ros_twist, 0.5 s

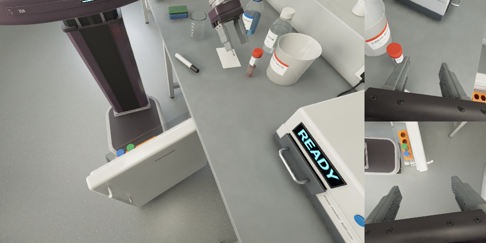R 484 -142 1065, 5 29 -96, 97 21 11, 94. L 251 472 951, 72 22 -66, 30 -95 1, 55. Camera 704 160 1344, -48 13 -87, 28 96 -2

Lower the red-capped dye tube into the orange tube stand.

right_twist: {linear: {x: 0.000, y: 0.000, z: 0.000}, angular: {x: 0.00, y: 0.00, z: 0.00}}
right_gripper: {position: 0.094}
left_twist: {linear: {x: -0.026, y: 0.114, z: -0.007}, angular: {x: 0.00, y: 0.00, z: 0.43}}
left_gripper: {position: 0.055}
